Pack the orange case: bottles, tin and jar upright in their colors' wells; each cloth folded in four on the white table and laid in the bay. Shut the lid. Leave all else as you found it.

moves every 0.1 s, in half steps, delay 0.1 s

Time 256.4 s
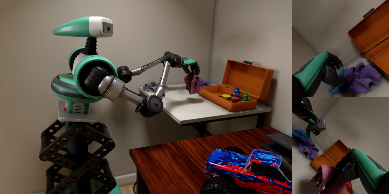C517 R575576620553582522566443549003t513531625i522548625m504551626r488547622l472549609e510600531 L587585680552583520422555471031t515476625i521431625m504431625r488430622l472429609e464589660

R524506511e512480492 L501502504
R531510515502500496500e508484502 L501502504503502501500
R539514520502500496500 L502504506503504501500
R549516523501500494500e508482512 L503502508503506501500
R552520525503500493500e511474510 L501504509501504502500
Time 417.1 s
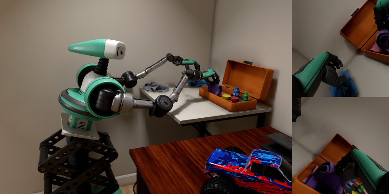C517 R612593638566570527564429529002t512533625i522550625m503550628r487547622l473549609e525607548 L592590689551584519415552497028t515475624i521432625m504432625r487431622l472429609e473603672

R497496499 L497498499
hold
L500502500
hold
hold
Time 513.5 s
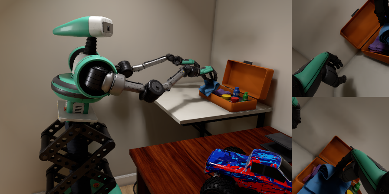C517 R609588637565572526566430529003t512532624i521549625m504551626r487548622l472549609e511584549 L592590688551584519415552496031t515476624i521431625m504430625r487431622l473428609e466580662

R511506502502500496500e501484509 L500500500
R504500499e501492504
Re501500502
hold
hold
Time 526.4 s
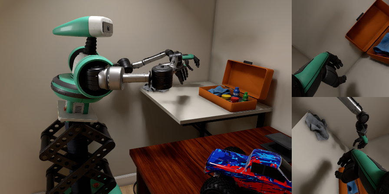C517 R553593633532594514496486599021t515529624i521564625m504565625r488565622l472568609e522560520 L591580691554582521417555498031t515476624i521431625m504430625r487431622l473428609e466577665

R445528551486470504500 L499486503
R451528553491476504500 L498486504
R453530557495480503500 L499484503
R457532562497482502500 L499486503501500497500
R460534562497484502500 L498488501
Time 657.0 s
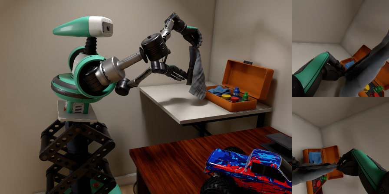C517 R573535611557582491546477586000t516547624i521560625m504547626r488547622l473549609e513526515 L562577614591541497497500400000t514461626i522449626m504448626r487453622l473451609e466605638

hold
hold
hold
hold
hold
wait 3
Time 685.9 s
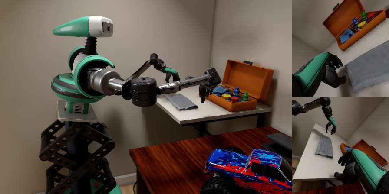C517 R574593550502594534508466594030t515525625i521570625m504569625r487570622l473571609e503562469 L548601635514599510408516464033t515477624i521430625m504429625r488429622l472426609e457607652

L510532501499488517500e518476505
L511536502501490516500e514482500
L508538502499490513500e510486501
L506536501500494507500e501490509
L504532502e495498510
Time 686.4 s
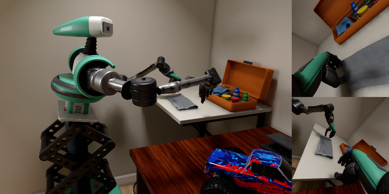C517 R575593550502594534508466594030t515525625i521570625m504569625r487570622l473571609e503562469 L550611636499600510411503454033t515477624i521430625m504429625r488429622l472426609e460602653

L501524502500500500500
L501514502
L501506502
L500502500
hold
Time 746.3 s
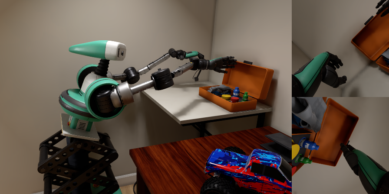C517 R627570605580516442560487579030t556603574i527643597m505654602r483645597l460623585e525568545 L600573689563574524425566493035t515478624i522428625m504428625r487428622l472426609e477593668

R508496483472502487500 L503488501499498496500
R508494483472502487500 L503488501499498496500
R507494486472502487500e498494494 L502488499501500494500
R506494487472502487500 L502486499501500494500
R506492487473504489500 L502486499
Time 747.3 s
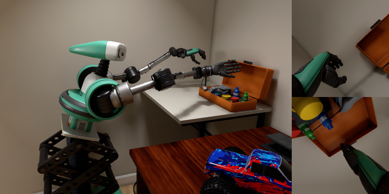C517 R631566597575467443563512577030t556603574i527643597m505654602r483645597l460623585e526570540 L602566689568569525431572491035t515478624i522428625m504428625r487428622l472426609e478591667

R504490488472504487500e507514488 L502486499501500494500
R505492490473502489500 L502488499499498496500
R505492490473502489500 L502486499499498496500
R503492491472502487500 L502486499499498496500
R503494493472504487500 L503488501499498496500
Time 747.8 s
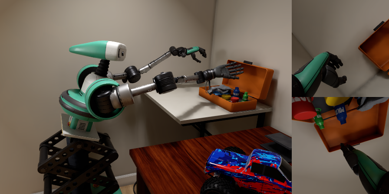C517 R632563595570447452566522572030t556603574i527643597m505654602r483645597l460623585e527572538 L603563689570566526433574491035t515478624i522428625m504428625r487428622l472426609e479590666

R504494495472504487500 L503488501501500494500
R503496498471502488500 L503488501
R502496496472502490500e505506490 L503488501501498497500
R502496496472504490500 L503486498499498496500
R502496496473504489500e505514490 L503486498501498494500
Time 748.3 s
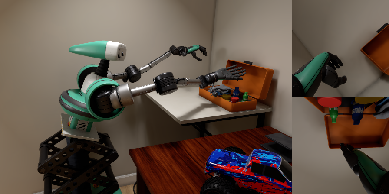C517 R633561594561427468571532562030t556603574i527643597m505654602r483645597l460623585e528573536 L604560689573563527437577490035t515478624i522428625m504428625r487428622l472426609e480588665

R502498499472502487500 L503488501499498496500
R502498499472502490500 L503488501499498496500
R502496499472504490500e504510488 L503486498
R502494499471504488500 L503488498502500496500
R503498498471502488500 L502488499501500494500
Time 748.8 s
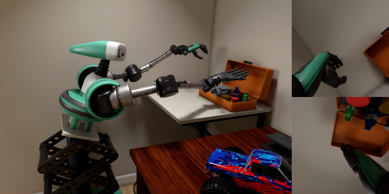C517 R634560595551415487577539551030t556603574i527643597m505654602r483645597l460623585e529576533 L605556689575560528440579490035t515478624i522428625m504428625r487428622l472426609e481587663

R502498499472502490500e505508485 L503488501499498496500
R502496499473504489500 L503488501499498496500
R503496501473502489500 L503486498
R501496502477502491500 L502490499501498497500
R500498500481502493500 L502492499
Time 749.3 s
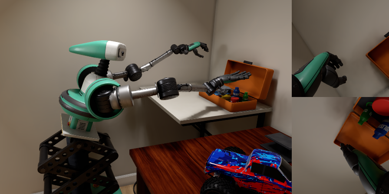C517 R634559595542410507582541540030t556603574i527643597m505654602r483645597l460623585e530577531 L606554689576558529443581489035t515478624i522428625m504428625r487428622l472426609e481585662

R500498500487502494500 L502496499501500497500
R500498500492500495500e503510493 L500494500
hold
hold
hold
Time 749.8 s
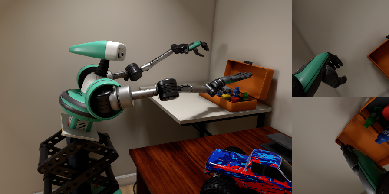C517 R634559596538409516584541535030t556603574i527643597m505654602r483645597l460623585e530578529 L606553689577556529444582489035t515478624i522428625m504428625r487428622l472426609e481585662

hold
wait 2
R498496501 L499496498
R497494499e503500493 Le502504503
Re507506488 L497494499e506512506
Re509512485 Le509520506
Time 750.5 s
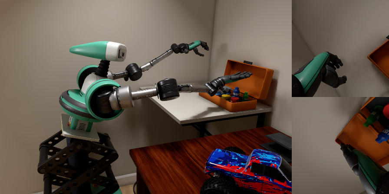C517 R634559596538409516584541535030t556603574i527643597m505654602r483645597l460623585e531578528 L606552689577557529444582489035t515478624i522428625m504428625r487428622l472426609e482586662

R502494499e511514483 Le513522506
Re512518482 Le513524506
R499496498e512522482 L498494497e515526505
Re512522485 Le515522505
R499498498500502500500e510522486 L499498498e514520503
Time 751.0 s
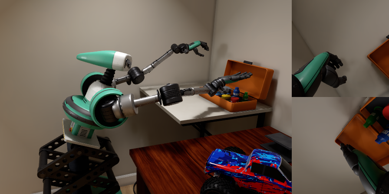C517 R634559596538409516584542535030t556603574i527643597m505654602r483645597l460623585e534584524 L606552689577557529444582489035t515478624i522428625m504428625r487428622l472426609e486593664

R497498499e508520490 L500498500e510516501
R497498499e506514494 L499498498e507512500
hold
R500498500
hold
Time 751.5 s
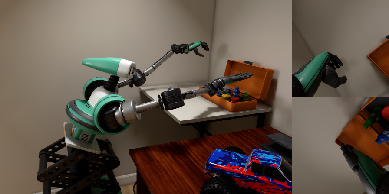C517 R634559596538409516584541534030t556603574i527643597m505654602r483645597l460623585e535586522 L606552689577556529444582489035t515478624i522428625m504428625r487428622l472426609e488595664

hold
hold
R500502500
R503500501
R506498501
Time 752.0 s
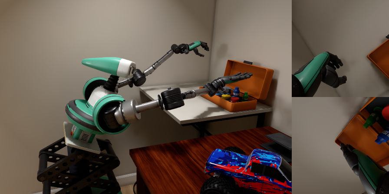C517 R634559596538409516584542534030t556603574i527643597m505654602r483645597l460623585e535587523 L606553689577556529444582489035t515478624i522428625m504428625r487428622l472426609e488595664

R515498505500498500500
R524496508
R531494511
R538492514
R538490514
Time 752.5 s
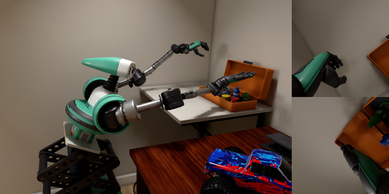C517 R641558599538409516584541535030t556603574i527643597m505654602r483645597l460623585e536590532 L606553689577556529444582489035t515478624i522428625m504428625r487428622l472426609e488595664

R533490514
R525492510
R515494505
R507496503
hold
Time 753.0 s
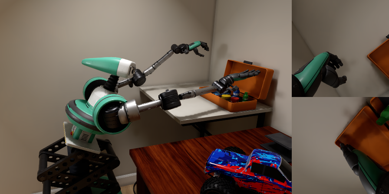C517 R648556601538409516584541535030t556603574i527643597m505654602r483645597l460623585e534596546 L606553689577556529444582489035t515478624i522428625m504428625r487428622l472426609e488595664

hold
hold
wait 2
R499496498
hold
R499496498
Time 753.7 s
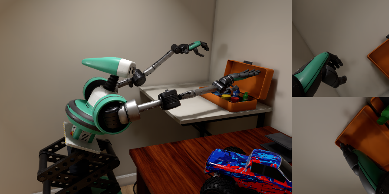C517 R648556601538409516584542535030t556603574i527643597m505654602r483645597l460623585e534596546 L606553689577556529444582489035t515478624i522428625m504428625r487428622l472426609e488595664

R500494500
R500492500
R498494501
R499494498
R499494498
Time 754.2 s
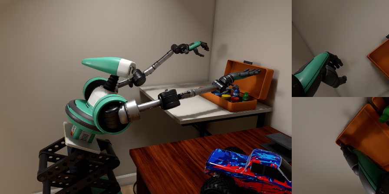C517 R648555601538409516584542535030t556603574i527643597m505654602r483645597l460623585e534596547 L606553689577556529444582489035t515478624i522428625m504428625r487428622l472426609e488595664

R499494498
R499494498
R499492498
hold
R498494501
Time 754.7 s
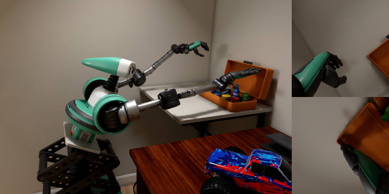C517 R648553601539409516584542535030t556603574i527643597m505654602r483645597l460623585e534595548 L606553689577556529444582489035t515478624i522428625m504428625r487428622l472426609e488595664

R498494501
R498494501
R499494498
R499494498m500500499
hold
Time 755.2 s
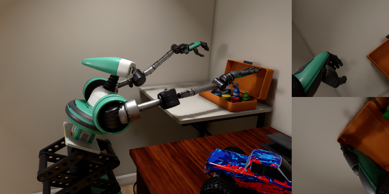C517 R648552601539409516584542535030t556603574i527643597m505654601r483645597l460623585e533595549 L606553689577556529444582489035t515478624i522428625m504428625r487428622l472426609e488595664

Rm500499501
hold
hold
R497496499
R494496499m500498502
R492496498
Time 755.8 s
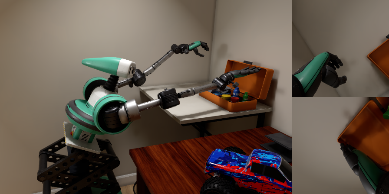C517 R648552601539409516584542535030t556603574i527643597m505654601r483645597l460623585e534594547 L606553689577556529444582489035t515478624i522428625m504428625r487428622l472426609e488595664

R488494496m499498503
R485492495
R481494493m499497503
R480494494m500498502
R477494494
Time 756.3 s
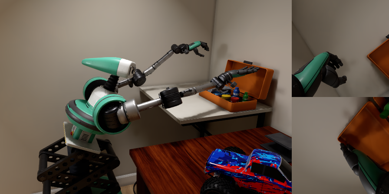C517 R644551600539409516584542535030t556603574i527643597m504654601r483645597l460623585e535590537 L606553689577556529444582489035t515478624i522428625m504428625r487428622l472426609e488595664

R477496494502498499500m500497503
R480500494m500499501
R480500494500498500500m500501499
R480498494
R478496493
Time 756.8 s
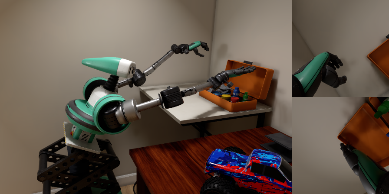C517 R638550598539409516583542536030t556603574i527643597m504653602r483645597l460623585e535586528 L606553689577556529444582489035t515478624i522428625m504428625r487428622l472426609e488595664

R478496493499498498500
R478498493
R480502494500498500500
R478502495
R478500495
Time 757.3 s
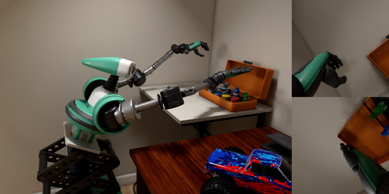C517 R632550596538409517583542537030t556603574i527643597m504654602r483645597l460623585e534584521 L606553689577556529444582489035t515478624i522428625m504428625r487428622l472426609e488595664

R478500495
R479502497502498499500
R482502498
R484500498
R489498498
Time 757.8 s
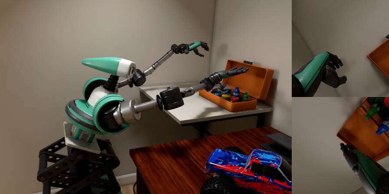C517 R627551596538409517582542538030t556603574i527643597m504654602r483645597l460623585e534584517 L606553689577556529444582489035t515478624i522428625m504428625r487428622l472426609e488595664

R492498498
R494498499
hold
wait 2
R503500501
R509502503
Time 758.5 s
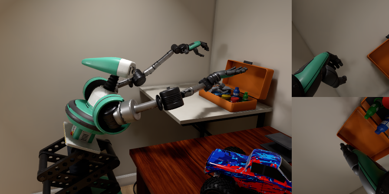C517 R626551595538409517583541538030t556603574i527643597m504654602r483645597l460623585e534584515 L606553689577556529444582489035t515478624i522428625m504428625r487428622l472426609e488595664

R518502505
R523504506498500501500
R530504506498502501500
R536504508
R540502510499502498500
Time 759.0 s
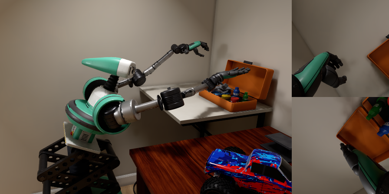C517 R632552597538409517583542538030t556603574i527643597m504654602r483645597l460623585e535586520 L606553689577556529444582489035t515478624i522428625m504428625r487428622l472426609e488595664

R543504510
R543502510500502500500
R540500510
R533498510
R525498505499502503500
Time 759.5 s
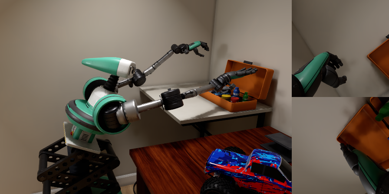C517 R643553600537409517584541536030t556603574i527643597m504654602r483645597l460623585e536591535 L606553689577556529444582489035t515478624i522428625m504428625r487428622l472426609e488595664

R517498503
R511498502500502500500
hold
hold
hold
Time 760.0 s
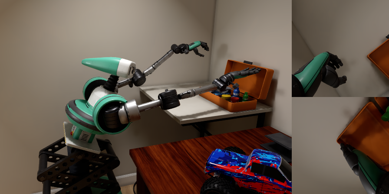C517 R648553601538409517584542535030t556603574i527643597m504654602r483645597l460623585e534596548 L606553689577556529444582489035t515478624i522428625m504428625r487428622l472426609e488595664

hold
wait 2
R499496498
R497494499
R497492499
hold
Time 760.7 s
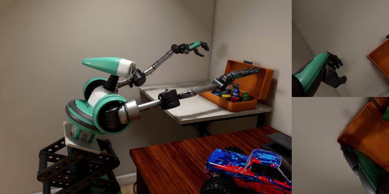C517 R647552601538409517584542535030t556603574i527643597m504654602r483645597l460623585e534595547 L606553689577556529444582489035t515478624i522428625m504428625r487428622l472426609e488595664

R500494500
R500494500m501499501
R497494499
R496494498
hold
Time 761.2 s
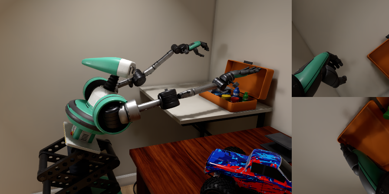C517 R648552601539409517584542535030t556603574i527643597m504654601r483645597l460623585e534595548 L606553689577556529444582489035t515478624i522428625m504428625r487428622l472426609e488595664

R497494499m500498503
hold
R497494499m500497504
hold
Rm501496504
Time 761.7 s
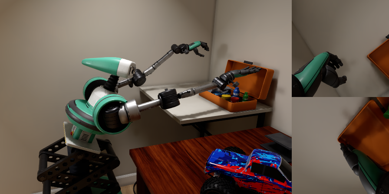C517 R648551601539410517583543535031t556603574i527644596m504655600r483646597l460623585e533595549 L606553689577556529444582489035t515478624i522428625m504428625r487428622l472426609e488595664

Ri500499501
hold
Rm501496505
Ri500499502m500495505r499499501
hold
Rm500495506
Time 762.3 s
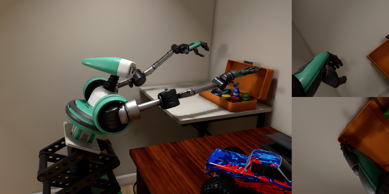C517 R648551601539410517583543535031t556603574i527644596m504655600r483645597l460623585e533595549 L606553689577556529444582489035t515478624i522428625m504428625r487428622l472426609e488595664

hold
Ri500498502m501495506
R493494497m501494506r500499501
Rm501494506
R492492495i500499500
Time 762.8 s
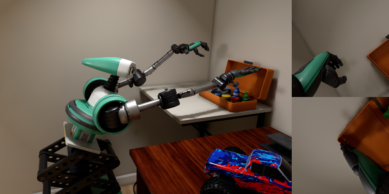C517 R648551601539410517583543535030t556603574i527643597m504654601r482645598l460623585e534595548 L607553689577556529444582489035t515478624i522428625m504428625r487428622l472426609e488595664

R490492495m501494506
R487492494r501500500
Rm500494507
R490492495i500500501m500493507
R491494497m500493508
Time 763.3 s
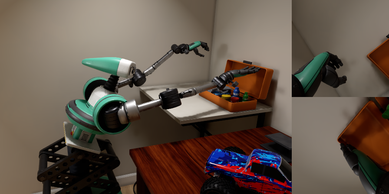C517 R647551601539410517583543535030t556603574i527643596m504654601r483645597l460623585e535593542 L606553689577556529444582489035t515478624i522428625m504428625r487428622l472426609e488595664

R491494497i500499502m501494507
Rm501493507
Rm501493507
Ri500499501
hold
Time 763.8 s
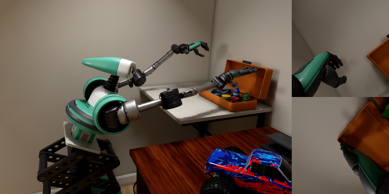C517 R646551600539410517583543535030t556603574i527643597m504653602r483645598l460623585e535592540 L607553689577556529444582489035t515478624i522428625m504428625r487428622l472426609e488595664

Rm501494507
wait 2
Rr499500500
R493494497
R491496497502500496500
R490494495
R488494496502500496500i500499500
R485494495502500496500i500500499
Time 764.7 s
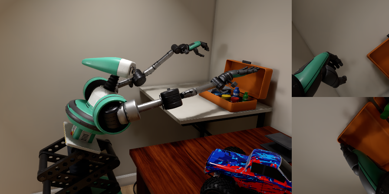C517 R645551600539409517583542535030t556603574i527643597m504653602r482645597l460623585e535591537 L607553689577556529444582489035t515478624i522428625m504428625r487428622l472426609e488595664

R484494494
R484494494502500496500
R485496495
R485496495502498496500
R485494495
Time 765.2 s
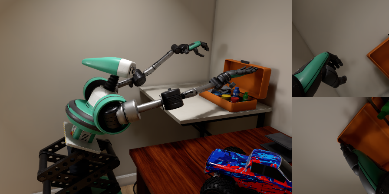C517 R642551599538409516584541536029t556603574i527643596m505653603r482645597l460623585e536590531 L607553689577556529444582489035t515478624i522428625m504428625r487428622l472426609e488595664

R483494497
R483494497m500494505
R483494497m499495505
R485496495
R483496497i500500501m499495505
